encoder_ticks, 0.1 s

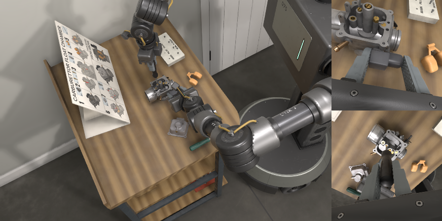R joints 118 10 -118 80 -72 31 7, 586 -126 997, 0 0 -100, -47 -88 0, 19. L joints 88 15 -124 98 0 -7 -92, 525 -86 834, 17 -80 -57, -98 -21 0, 50. Torso joints 672. Base. Camera 623 654 1989, -3 -50 -86, -96 26 -12
3386,2156,704,2963,1232,2396,2129,19,3055,2217,634,3167,2045,1968,997,50,672,0,0,2048

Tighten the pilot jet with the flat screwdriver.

3408,2148,663,2973,1277,2421,1859,0,3055,2216,633,3166,2043,1968,998,40,672,0,0,2048
